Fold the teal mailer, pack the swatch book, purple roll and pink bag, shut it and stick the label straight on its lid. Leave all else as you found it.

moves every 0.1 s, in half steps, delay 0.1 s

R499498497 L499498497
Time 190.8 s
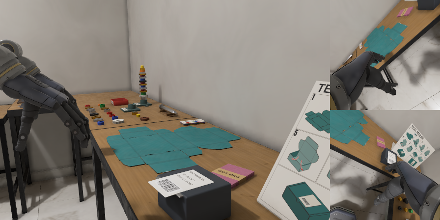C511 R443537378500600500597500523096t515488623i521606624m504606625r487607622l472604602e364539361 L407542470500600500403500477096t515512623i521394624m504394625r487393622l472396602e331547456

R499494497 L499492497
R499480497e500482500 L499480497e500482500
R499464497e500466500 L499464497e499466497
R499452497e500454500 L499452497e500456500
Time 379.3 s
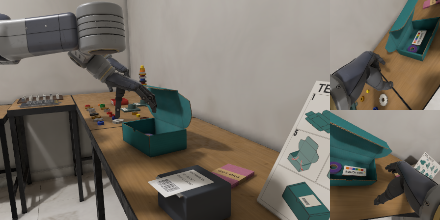C511 R474540466515599505599484505096t515488623i521606624m504606626r488607622l472605602e467483390 L449532551500600499400500504041t515492624i515415625m506457574r490460566l479461560e347476570

R585518410501540509500e483510438
R594526427500538506500e488514459
R601530438500538506500e493518478
R605532444500538506500e498520493
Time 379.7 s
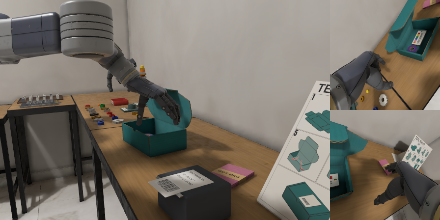C511 R495545445509600501596491473096t515488623i521606624m504606626r488607622l472605602e464485375 L449532551500600499400500504041t515492624i515415625m506457574r490460566l479461560e347476570

R604534445500536504500e502522505 Le504502501
R605534448502536505500e505520515
R605536448502536505500
R603534449500536504500
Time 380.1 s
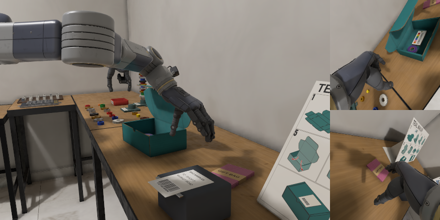C511 R519553434504600500585497447096t515488623i521606624m504606626r488607622l472605602e464489375 L449532551500600499400500504041t515492624i515415625m506457574r490460566l479461560e347476570

R596530451500534504500
R577524461501528503500
R553518473499520502500e508510548
R527508487
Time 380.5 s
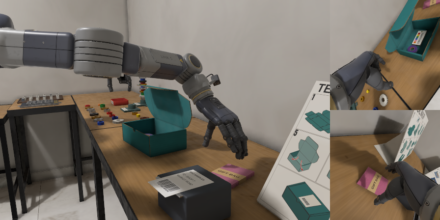C511 R538559424500600500570500428096t515488623i521606624m504606626r488607622l472605602e466495384 L449532551500600499400500504041t515492624i515415625m506457574r490460566l479461560e346477570

hold
R497500501501500498500
hold
R498498499
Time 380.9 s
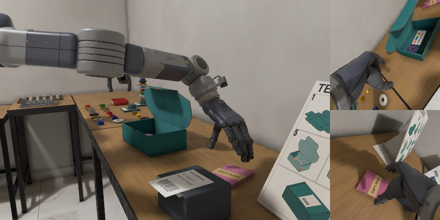C511 R540560424500600500568500427096t515488623i521606624m504606626r488607622l472605602e467495387 L449532551500600499400500504041t515492624i515415625m506457574r490460566l479461560e346476570

hold
hold
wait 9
R504524501500498500500
R507548503500496500500
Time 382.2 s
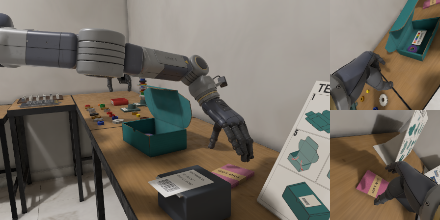C511 R540560424500600500568500427096t515488623i521606624m504606626r488607622l472605602e467495387 L449532551500600499400500504041t515492624i515415625m506457574r490460566l479461560e346476570

R506556502
R502548501
R501544498
R498538499
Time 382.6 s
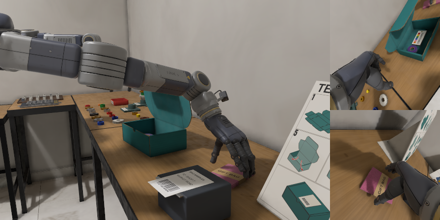C511 R542572424499600500569500428096t515488623i521606624m504606626r488607622l472605602e466501391 L449532551500600499400500504041t515492624i515415625m506457574r490460566l479461560e346476570

R496522499
Re499498504
hold
Rm500501500
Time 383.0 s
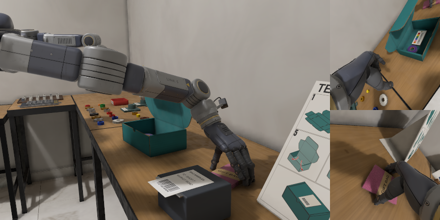C511 R541576424500600500569500428096t515488623i521606624m504606626r488607622l472605602e466504392 L449532551500600499400500504041t515492624i515415625m506457574r490460566l479461560e346476570

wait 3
R499498497500498500500
hold
hold
R498500499
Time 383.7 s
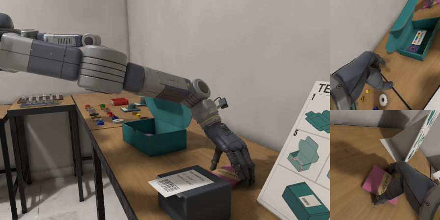C511 R542576424500600500570500429096t515488623i521606624m504607626r488607622l472605602e466503392 L449532551500600499400500504041t515492624i515415625m506457574r490460566l479461560e346476570

hold
Rt500506501i500495501m500497499r500498500l500498501
Rt500515501i500485501m500489499r500489500l501492504
Rt500508501m500488500r500489500l501492504
Rt500506500i500495500m500489500r500489500
Rt500500501i500502500r500496500l500495502
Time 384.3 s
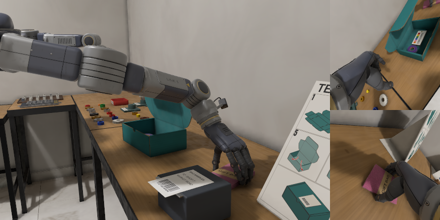C511 R542576424500600500570500429084t515496624i521595625m504596625r488596622l473597606e466504392 L449532551500600499400500504041t515492624i515415625m506457574r490460566l479461560e346476570

Rt500506501i500496501m500500501r500494500l500494503
Rt500519502i500489501m500498501r500499500
Rt500530500i499484500m500495500r500498500
Rt500536498i499482500m500492499r500497500
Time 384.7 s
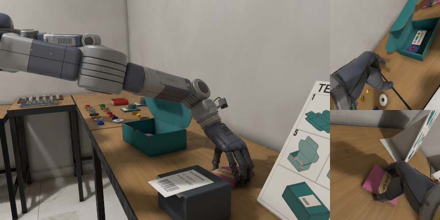C511 R542576424500600500570500429081t515498625i521594625m504594626r487594622l473591609e466503392 L449532551500600499400500504041t515492624i515415625m506457574r490460566l479461560e346476570

Rt501534498i499481500
Rt501532499
Rt500530499i500481501m501492500
Rt500529499i500482500
R499496497t500528499m501493500
R498476499i500483500
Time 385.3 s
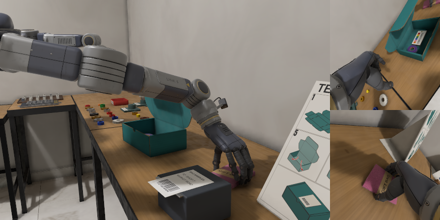C511 R542576424500600500570500429080t515499625i521594625m504595625r487594622l473590609e466503392 L449532551500600499400500504041t515492624i515415625m506457574r490460566l479461560e346476570

R498448499m500493500
R495428502t499527500i499484501
R489418507501496498500t499526500m500494500e503456480
R464430527500482496500t499525500i499485501e498460465
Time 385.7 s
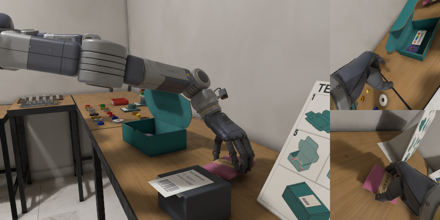C511 R541567425500600500570500429080t515499624i521594625m504595625r487594622l473590609e467499390 L449532551500600499400500504041t515492624i515415625m506457574r490460566l479461560e346476570

R435450548498466495500t500525500e496470460
R414468564498458493500i500484501e493478461
R408480568500454494500e493484467
R407484571500452494500e494488476
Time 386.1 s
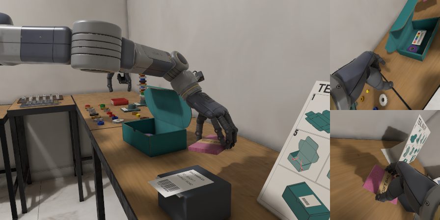C511 R529555434505600499584496445080t515499624i521594625m504595625r487594622l473590609e466492381 L449532551500600499400500504041t515492624i515415625m506457574r490460566l479461560e346476570

R407484571499452491500e497492490
R407482571499452491500t500526500m500493500e500492500
R407484571498454493500e503486508
R407484571498454493500e507488515
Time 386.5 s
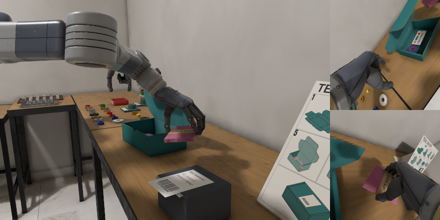C511 R511552448510599501596490474080t515499624i521594625m504595625r487594622l473590609e465489378 L449532551500600499400500504041t515492624i515415625m506457574r490460566l479461560e347476570

R407482570500452494500e504490517
R407482570500452494500e506490524
R407484570499454491500e508492535
R410484568499454491500e508494541
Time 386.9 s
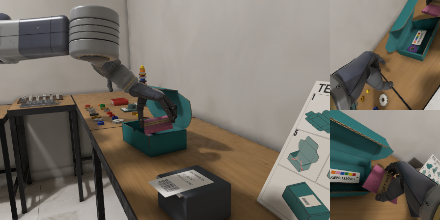C511 R491548463515599505598484510080t515499624i521594625m504595625r487594622l473590609e466486382 L449532551500600499400500504041t515492624i515415625m506457574r490460566l479461560e347476570

R416484564500456494500e505494538
R430488550500464496500e504494534 Le504500500
R448492536500474496500e503498525
R471492521501484498500e503496516
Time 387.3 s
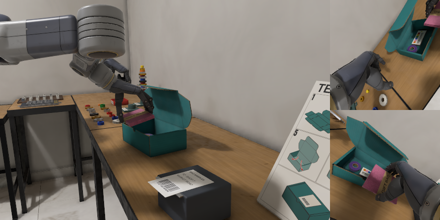C511 R471545479519598510587479544080t515499624i521594625m504595625r487594622l473590609e468485390 L449532551500600499400500504041t515492624i515415625m506457574r490460566l479461560e347476570

hold
hold
hold
R519510512501500498500
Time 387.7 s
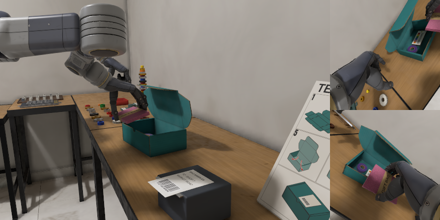C511 R467544482519598511583478551080t515499624i521594625m504595625r487594622l473590609e468484393 L449532551500600499400500504041t515492624i515415625m506457574r490460566l479461560e347475570

R538520525503500497500
R548528531504500495500e500520517
R554530531e501516520 Le502500501
R554530531e500514522
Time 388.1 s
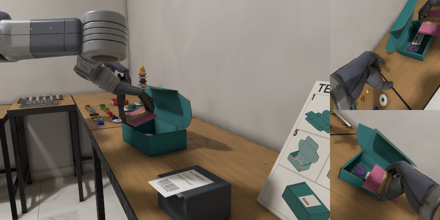C511 R474548487521597513583476550080t515499624i521594625m504595625r487594622l473590609e468487395 L449532551500600499400500504041t515492624i515415625m506457574r490460566l479461560e347475570

R553530531
R545538523498500506500
R530546516493500512500
R518546509490500515500
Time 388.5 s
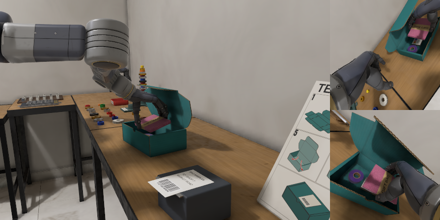C511 R485556494519597512583477550080t515499624i521594625m504595625r487594622l473590609e468491399 L449532551500600499400500504041t515492624i515415625m506457574r490460566l479461560e347475570

R511544506492500516500e498512523
R506538500493500512500e498510516
R501532498494500511500e498510516
R499530497494500511500e498512512
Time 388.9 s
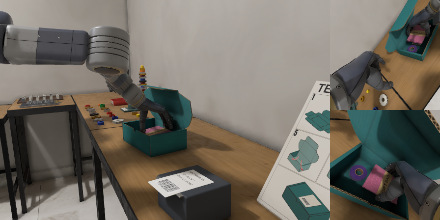C511 R488565496509599506585489551080t515499624i521594625m504595625r487594622l473590609e467494404 L449532551500600499400500504041t515492624i515415625m506457574r490460566l479461560e347475570

R501528498496500509500e498512512
R501516498
R499504497
hold
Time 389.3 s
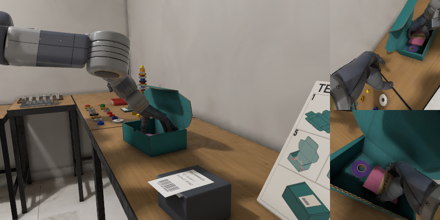C511 R488572496502600502586498552080t515499624i521594625m504595625r487594622l473590609e467496406 L449532551500600499400500504041t515492624i515415625m506457574r490460566l479461560e347475570

hold
Rt500513501i500492501m500497500r501498500
Rt500501500i500499500m500499500r500500501
Rt500499500i500501500m500502500r500502500l500502500
Rt500498500i500503500m500503500r500503500l500503499
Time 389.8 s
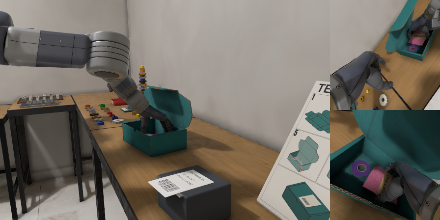C511 R488572496502600502586497552083t515497624i521595625m504595625r488595622l473591609e467496405 L449532551500600499400500504041t515492624i515415625m506457574r490460566l479461560e347475570

Rt500497500i500504500m500504500r500504500l500504499
Rr500503500
Rt500499500i500502500r500502500l500507497
hold
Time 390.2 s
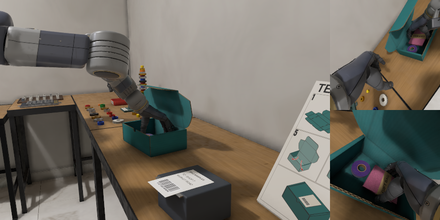C511 R488572496502600502586497552090t515494624i521599625m504599625r487599622l473593608e467496405 L449532551500600499400500504041t515492624i515415625m506457574r490460566l479461560e347475570

hold
hold
R500476496503500493500
R500450494508500486500
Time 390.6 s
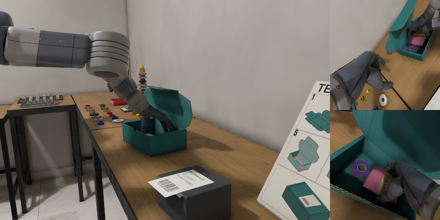C511 R488572496503600502586497552091t515494624i521600625m504599625r487600622l473599605e467496405 L449532551500600499400500504041t515492624i515415625m506457574r490460566l479461560e347475570

R495432492512500479500
R486428486513500477500e504472474
R464432476512500481500e502470471
R444440466507500488500e501474468
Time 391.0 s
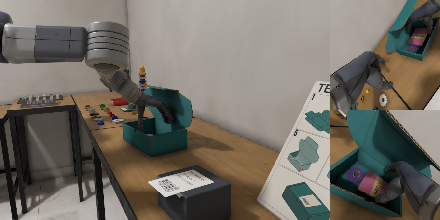C511 R487557494518598511584479551091t515494624i521600625m504599625r487600622l473600605e468491400 L449532551500600499400500504041t515492624i515415625m506457574r490460566l479461560e347475570

R428448458e500478472
R423456454499500502500e500480477
R434466460496500505500e499478480
R454476470e500480489
